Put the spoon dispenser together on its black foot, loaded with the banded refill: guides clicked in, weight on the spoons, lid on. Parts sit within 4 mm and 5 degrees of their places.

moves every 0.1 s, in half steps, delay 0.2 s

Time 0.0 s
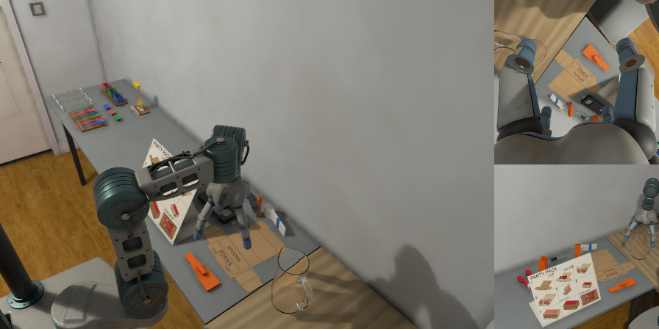C537 R491678419500600500444500583160t500407658i593500658m500593658r407500658e440622378

hold
R500496500
R500484500e500484500
R500466500e500466500
R500450500e498454499
R500442500e496454495
R500442500e495454494
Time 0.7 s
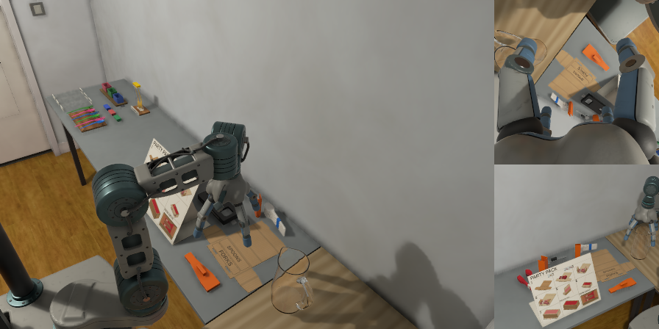C537 R491673419500600500444500583160t500407658i593500658m500593658r407500658e440616378

R500448500e497456498
R500450500e500456500
R500452500e502456504
R498454499e504456505
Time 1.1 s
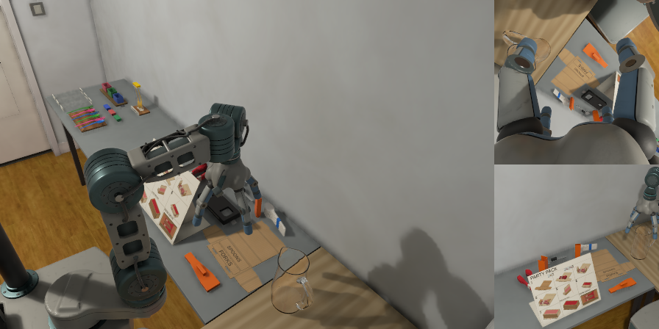C537 R491662419501600500444501583160t500407658i593500658m500593658r407500658e439606377

R500462500e507454508
R500476500e506468505
hold
hold
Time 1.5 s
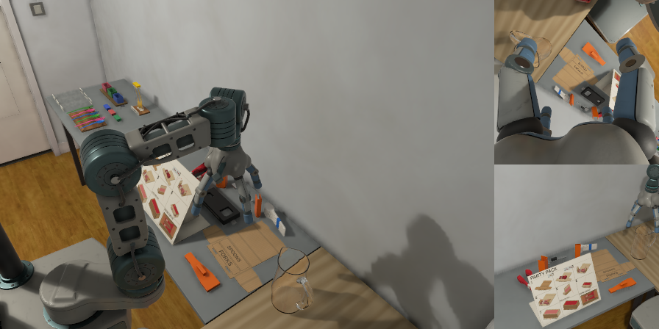C537 R491653419500600500444500583160t500407658i593500658m500593658r407500658e440597378

hold
hold
hold
B504500502
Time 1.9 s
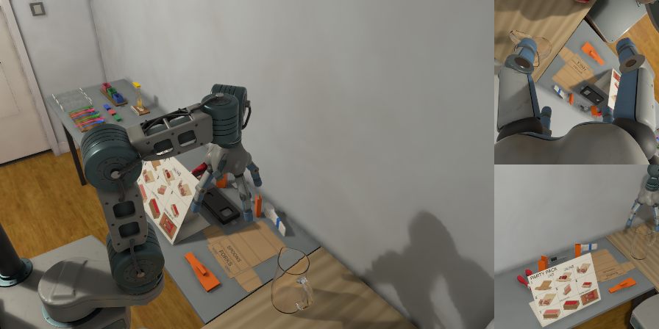C537 R491653419500600500444500583160t500407658i593500658m500593658r407500658e440597378

B515500509
B529500518
B538501525
R502502504 B536501524
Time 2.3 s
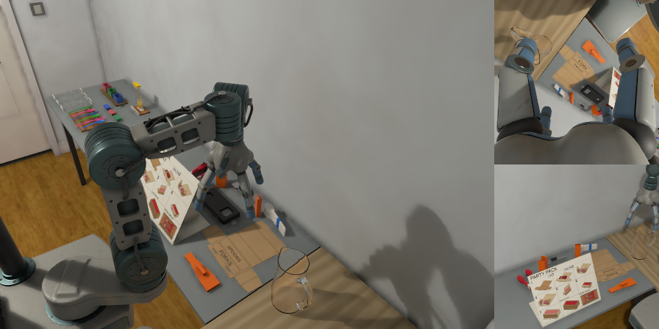C537 R495653424500600500442500581160t500407658i593500658m500593658r407500658e445597383

B525500515
hold
hold
R498498496
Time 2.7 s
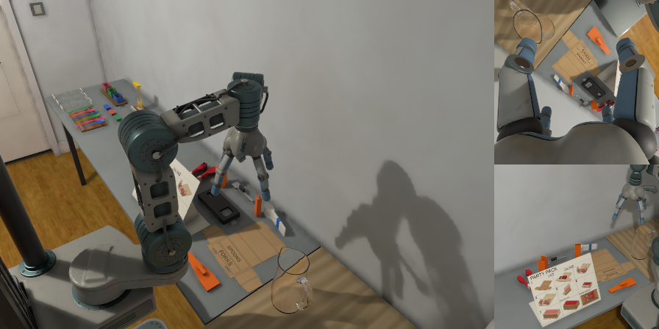C537 R502653437500600500438500578160t500407658i593500658m500593658r407500658e453597392

hold
hold
hold
hold
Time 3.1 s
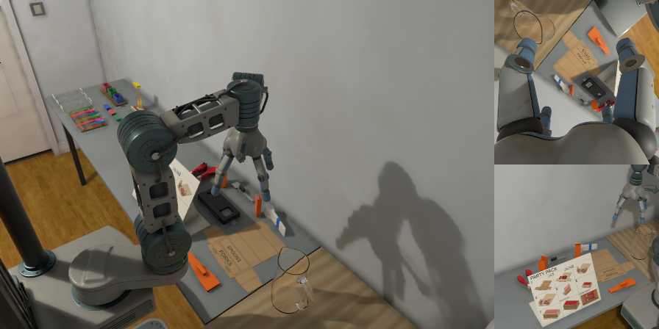C537 R501653436500600500438500578160t500407658i593500658m500593658r407500658e453597392

hold
R506500505500504500500t500509500i491500500m500491500r509500500e535502480
R505504512500508500500t500512500i488500500m500488500r512500500e563504467
R495512515500510500500t500511500i489500500m500489500r511500500e557510470
R488512516502510501500t500511499i490500499m500490499r510500499e536512486
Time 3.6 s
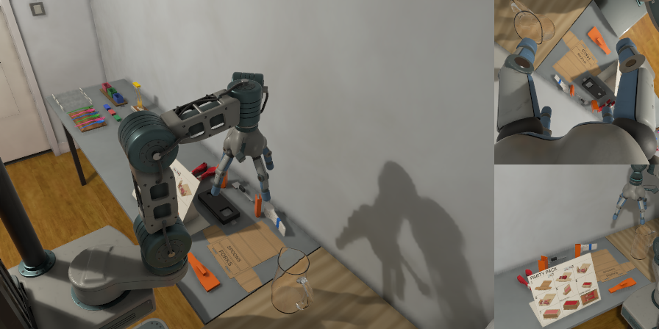C537 R502653437500600500439500580159t500411658i589500658m500589658r411500658e459597388

R490510518502508501500t500511500i489500500m500489500r511500500e521508497
R495516530502518501500t500511500i489500500m500489500r511500500
R491530553500534500500t500512500i489500500m500489500r511500500
R486540575500544500500t500511500i489500500m500489500r511500500
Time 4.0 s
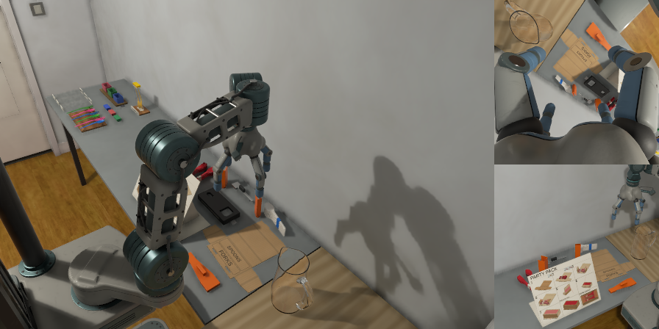C537 R500655440500600500446500584130t500426658i576500658m500576658r424500658e466599387

R484544586500550500500t500511500i489500500m500489500r511500500
R484544589503552500500t500512500i489500500m500489500r511500500
R485544588503552500500t500512500i489500500m500489500r511500500
R484544586501552498500t500512500i489500500m500489500r511500500
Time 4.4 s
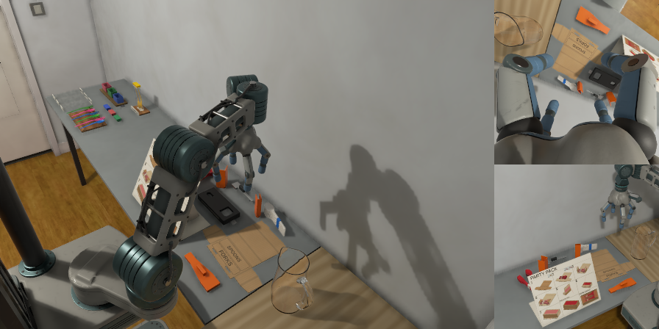C537 R498663456500600499476501597105t500440658i563500658m500563658r437500658e472608398

R482542588501552498500t500512500i488500500m500488500r512500500
R481540589501552498500t500505500i488500500m500488500r512500500
R483538591503552500500t500505500i494500500m500495500r506500500
R483538591503554500500i494500500m500494500r506500500
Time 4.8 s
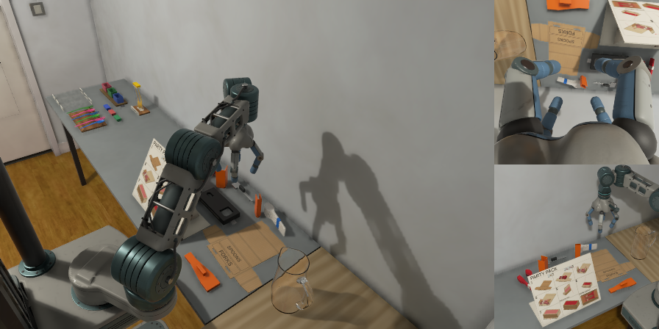C537 R494673474500600499514501599077t500454658i550500658m500550658r450500658e473618412

R481538589501554498500t500504499i496500499m500495499r504500499
R481538589501552498500t500508498i488500497m500487497r512500497
R483540591501552498500t500501500i498500500m500498500r502500500
R482542588501552498500
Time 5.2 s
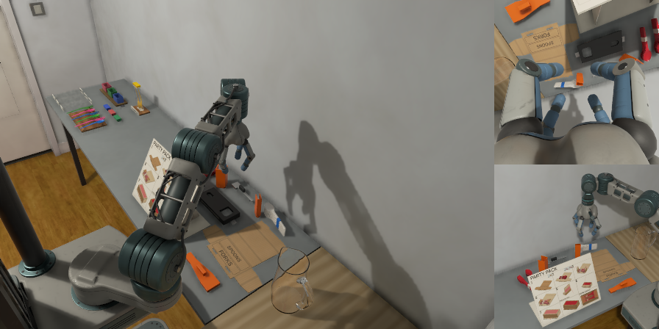C537 R490682493500600499551501586066t500458657i543500658m500543658r457500658e472626428

R482542588501552498500t500496501m500504501
R482542588501552498500
R482544588501554498500i501500500r499500500
R481546586501552498500
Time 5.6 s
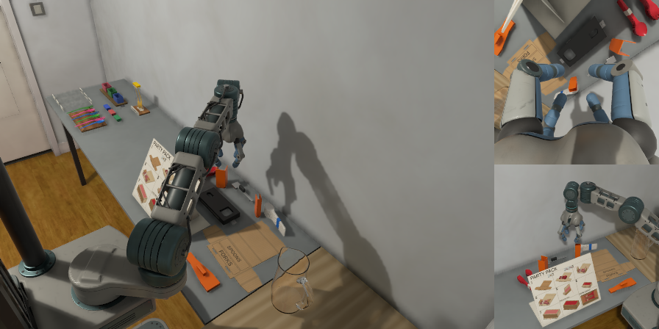C537 R486691512500600499580501560064t500458657i541500658m500541658r459500658e470634445

R482550585501552498500
R483554583503552500500e481516574
R485560579503554500500e481512571
R484560568501550498500e474530564
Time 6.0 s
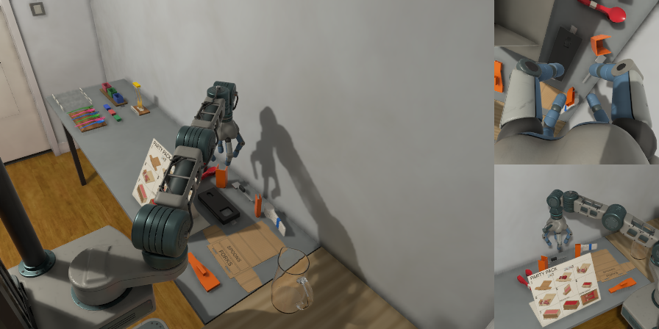C537 R482702529500600499597501526065t500458657i542500658m500542657r458500658e466642462

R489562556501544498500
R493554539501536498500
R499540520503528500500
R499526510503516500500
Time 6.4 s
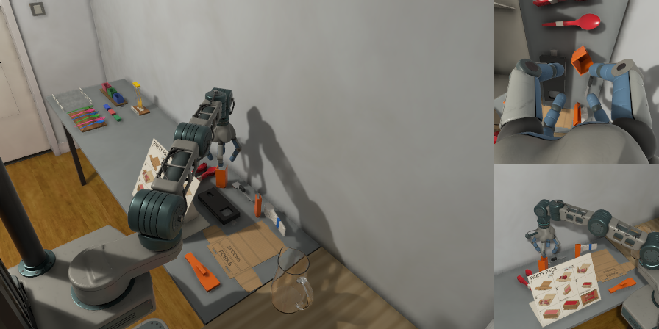C537 R479715543499600499600500491065t500458657i542500658m500542657r458500658e461650474

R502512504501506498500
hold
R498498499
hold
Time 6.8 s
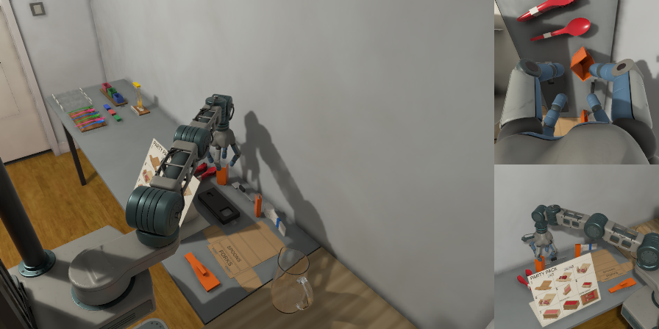C537 R479720545500600500598500481065t500458657i542500658m500542657r458500658e461651475

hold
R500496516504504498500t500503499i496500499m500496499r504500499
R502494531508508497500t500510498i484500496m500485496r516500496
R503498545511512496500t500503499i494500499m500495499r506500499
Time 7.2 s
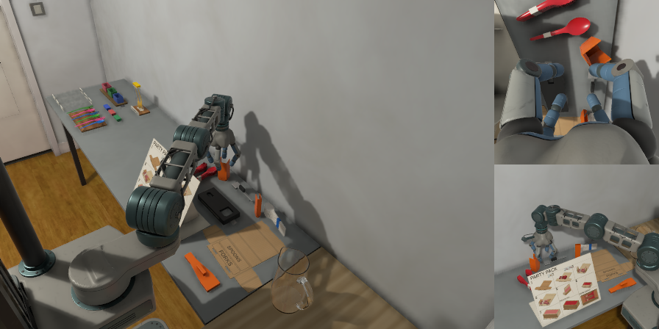C537 R479719545500600500598500481065t500458657i542500658m500542657r458500658e461651475

R505500549514514496500t500511497i483500495m500483495r517500495
R505502544511512496500t500498501i505500502m500505502r495500502
R504502532507508498500i506500502r494500502
hold
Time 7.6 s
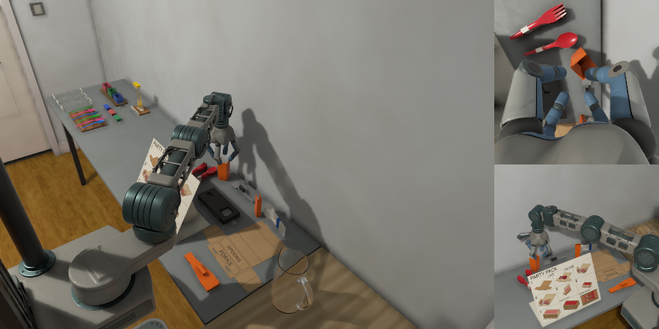C537 R480719555503600509596499471042t500467655i528500654m500529654r472500654e458654480

hold
R503498500
hold
hold
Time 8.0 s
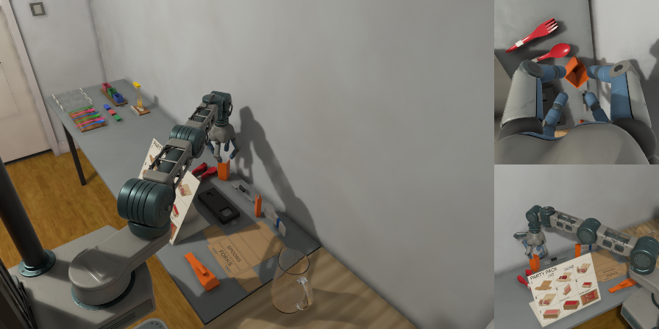C537 R480719557504599510595500470056t500463657i537500657m500537657r463500657e457655482

R498512499
R498526499500502500500
R497542500
R499546502
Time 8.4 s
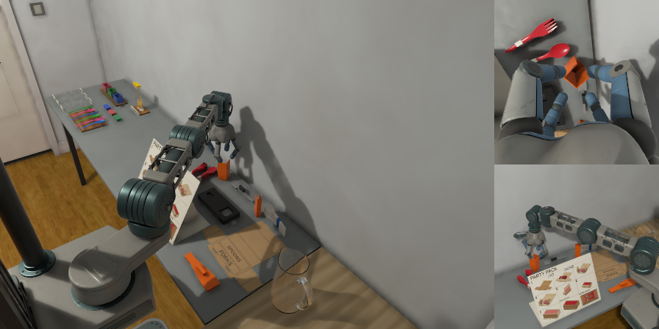C537 R480721557504599510595500470056t500462657i538500657m500538657r462500657e456656482

R500544500e502526501
R502538501t500505500i494500500m500495500r506500500e500524503
R500526500t500511500i489500500m500489500r511500500e501520498
R500518500t500508500i492500500m500492500r508500500e501512498
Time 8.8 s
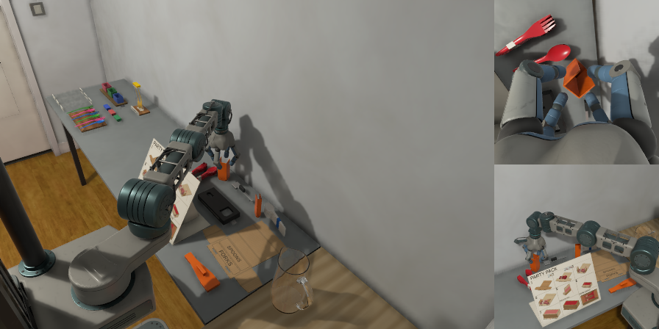C537 R480730557504599510595500469056t500463657i538500657m500538657r462500657e456661482

R500510500t500503499i494500498m500494498r506500498e500504503
Rt500506498i489500496m500489496r511500496
R500502500t500510496i484500493m500484493r516500493
hold
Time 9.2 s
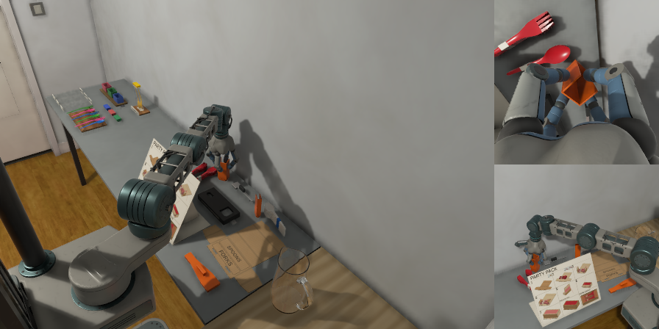C537 R480733557504599510595500469040t500470657i528500657m500529657r472500657e456663482

Rt500510496r510500496
Ri497500499
R500496500
R500478497500498500500
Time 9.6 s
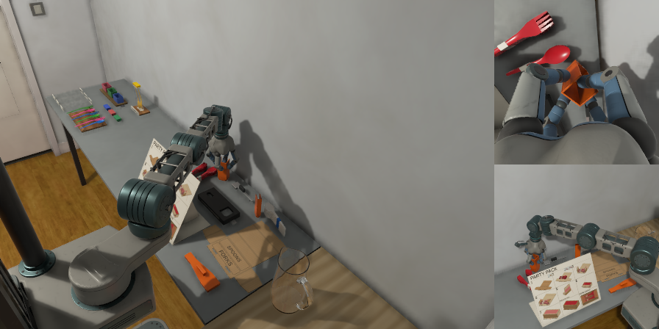C537 R480734557504599510595500469037t500472656i514500651m500528656r478500655e456663482

R500456494500496500500
R503436481498484499500
R503428466497472497500
R506434441496466499500e529450448
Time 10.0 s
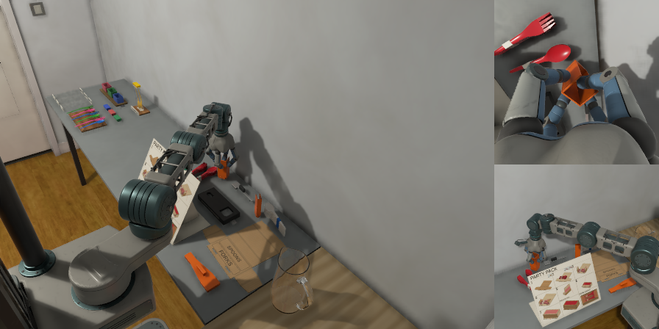C537 R480728557504599510596499472037t500472656i514500651m500528656r478500655e458657480

R506446423492464501500
R508462412490464502500
R506474407490462502500m501485494r509499496
R511486404493462505500m501485494r509499496
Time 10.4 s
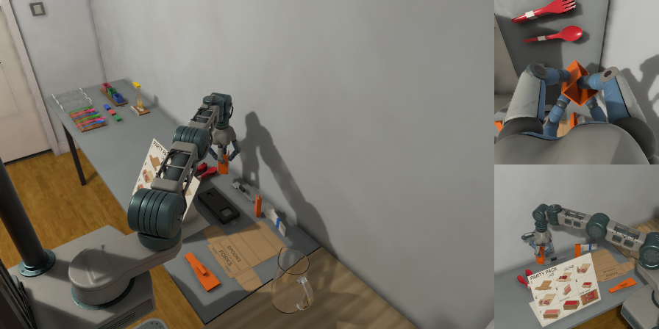C537 R481715544503600507600497496037t500472656i514500651m500528656r478500655e463647467

R514494404495462506500m501486495r509499496
R516502402499462507500m502486495r509499496
R516506402502462507500m502486494r509499496e526480406
R516516402505462504500m502485494r509499496
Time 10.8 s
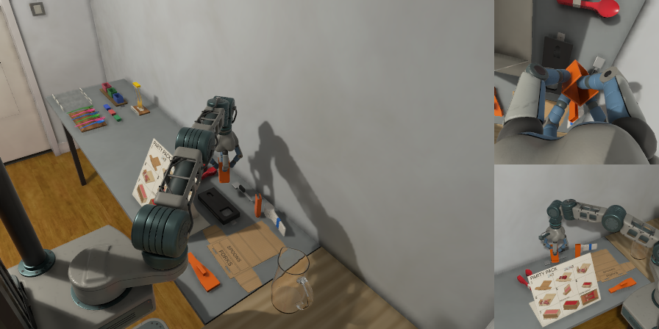C537 R483712524499600504597500524037t500472656i514500651m500528656r478500655e468639449

R516528408505464504500m502485494r509499496
R510542427503466503500m502485494r509499496
R509550447502470501500m502486494r509499496
R505546470500478500500m502486494r509499496
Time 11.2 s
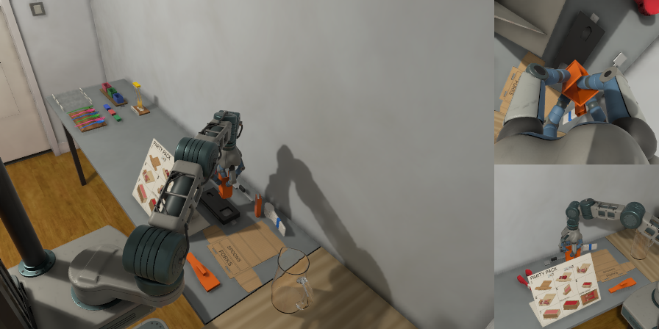C537 R486716504496600507587501549036t500472656i514500651m500528656r478500655e470637431

R503536487500486500500m502486494r509499496
R503522497500492500500m502486494r509499496
Rm503486494r509499496
Rm503486494r509498496
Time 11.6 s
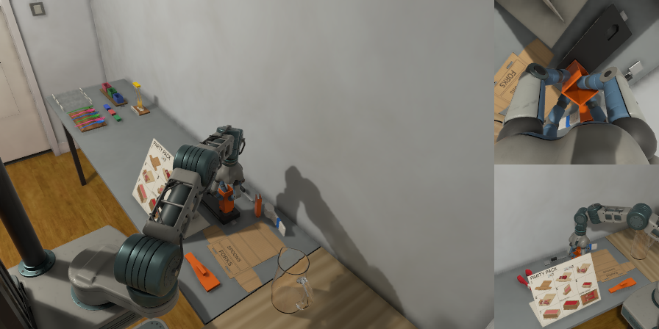C537 R487725499495600506579500562037t500472656i514500651m500528656r478500655e471639429

Rm503486494r509498496
Rm503486494r509498496
R500502497504500501500m503486494r509498496
R501506496507500501500m503486494r509498496
R501506496m503486494r509498496
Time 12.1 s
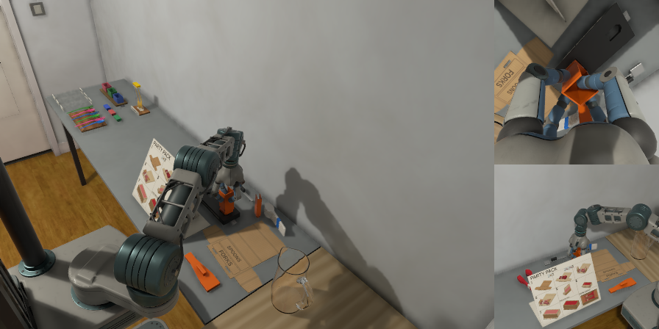C537 R487726499495600507578500562037t500472656i514500651m500528656r478500655e471639428

R501506498502500501500m503486494r509498496
R499508502m503486494r508498496
R500510500m503486494r508498496
R500508500m503486494r508498496
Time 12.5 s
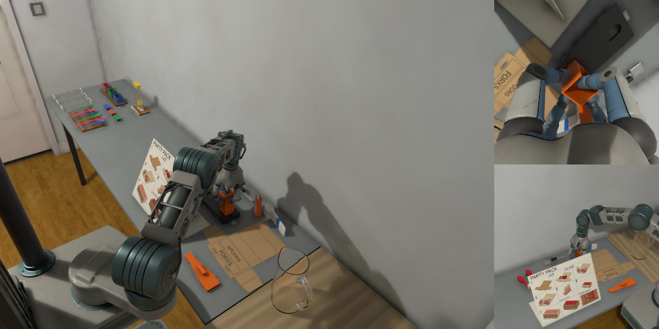C537 R487727498494599510579499562037t500472656i514500651m500528656r478500655e471639427

R501506498m503486494r508498496
Rm503486494r508498496
Rm503486494r508498496
Rm503486494r508498496
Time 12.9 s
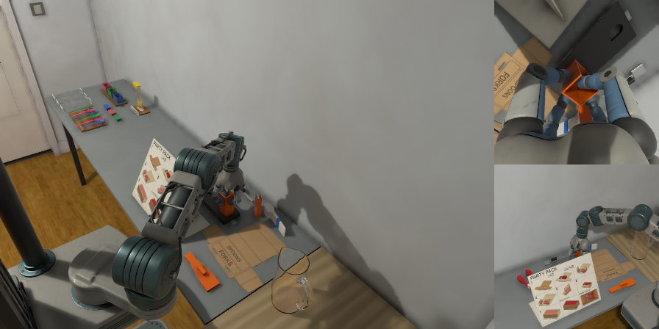C537 R487729498494599510579499562037t500472656i514500651m500528656r477500655e471640427

R500500500m503486494r508498496
Rt500511496i497500499m504482493r512498495
R500504500t501518492i488500493m504472486r522498489
R500506500t501519491i487500492m504471485r523498487
R500510500t501517492i493500495m504475487r518498490
R500514500t501511496i505500504m504482492r511497495
R497520500t501512495i507500505m504480491r513497494
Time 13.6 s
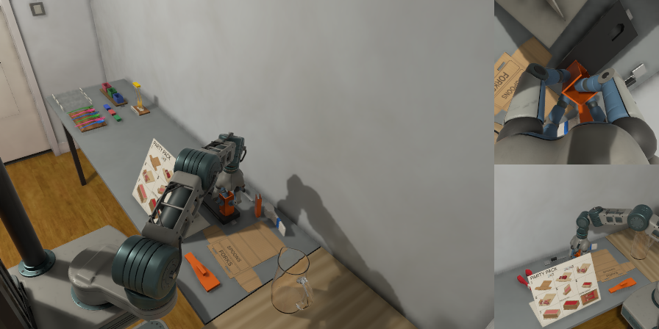C537 R487730498494599510579499562035t500473656i503500645m500527656r479500654e471640427

R497526500500500500500t501515494i503500503m504477489r516497492
R498530499t500517493i496500498m500474487r520500489e499522502
R498534499i494500496m500473486r521500489e500522503
Rt500517493
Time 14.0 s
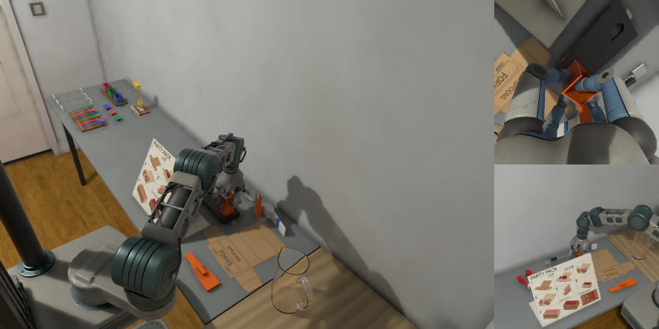C537 R487730498494599511579498562035t500473656i508500649m500527656r479500654e471641427

Ri498500498
Rm500473486r521500489
Rt500517492
R497528500t500518492m500472485r521500488
R497514500r522500488
R497500500i499500499m500471485r523500487
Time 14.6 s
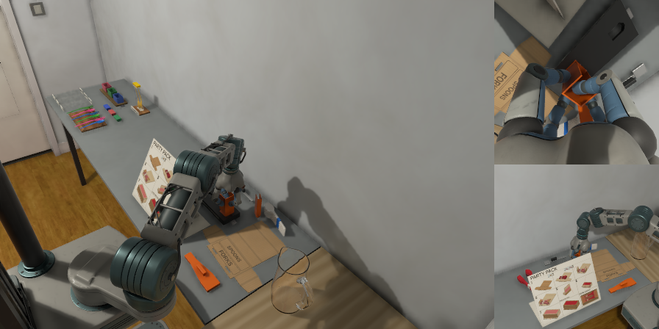C537 R487730498494599511579498562035t500473655i503500645m500527656r479500654e471642427

R497498500
hold
hold
R499500502t500510496m500484493r512500494
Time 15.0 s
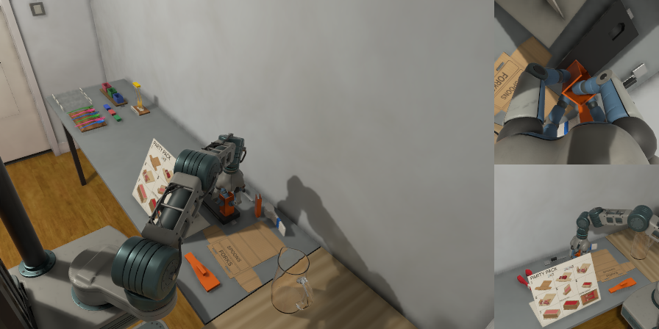C537 R487730498494599510579498562035t500473655i502500644m500527656r479500654e471641427

R499502502t500499500m500500499r500500499
Rt500498500i502500501m500502500r498500500
Rt500496500i505500501m500504500r496500500
Rt500490500i520500506m500509500r489500501
Rt500488501i526500509m500511501r484500502
Rt500494501i526500510m500507501r489500502
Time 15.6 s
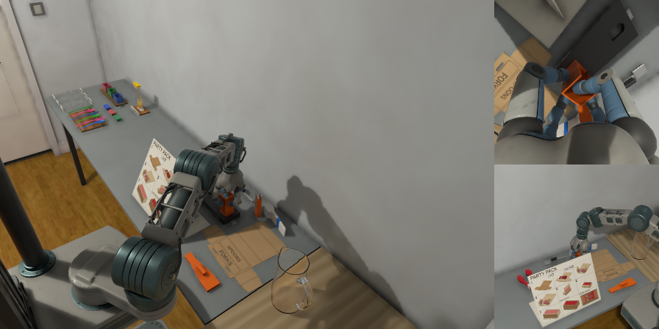C537 R487730498494599510578499562045t500468656i507500646m500532656r474500655e471641427

Rt500494503i520500508m500507503r487500504
Rt500482505i542500509m500520505r470500506
Rt500464504i562500503m500539504r436500497
Rt500454499i583500483m500547499r425500483
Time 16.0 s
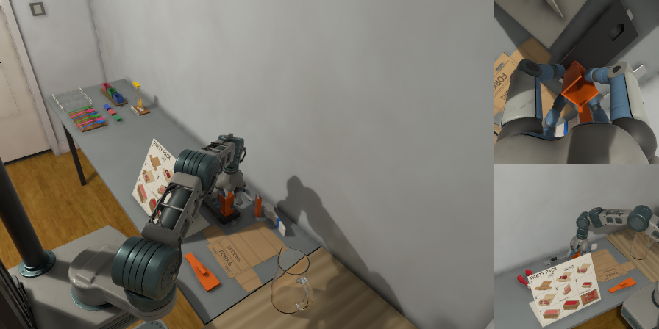C537 R487730498494599510579499562069t500455659i538500658m500543659r456500659e471641427

Rt500465497i557500484m500539496r445500482
Rt500479496i533500484
Ri514500490r487500490
Ri509500492r490500492
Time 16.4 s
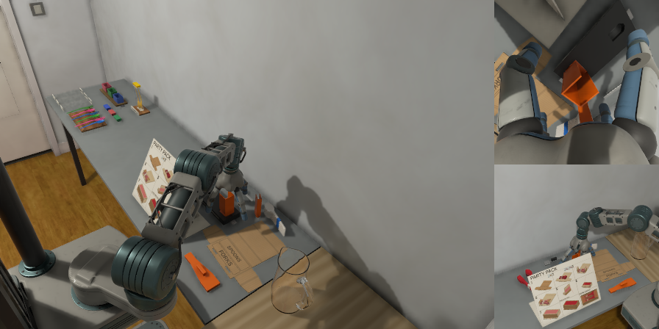C537 R487730498494599510579499562160t500409659i613500647m500590659r386500646e471641427

Rt500501499i508500493m500499499
R510488498500504500500t500512500m500489500
R523472498499512502500
R541454498497522500500t500511500m500489500
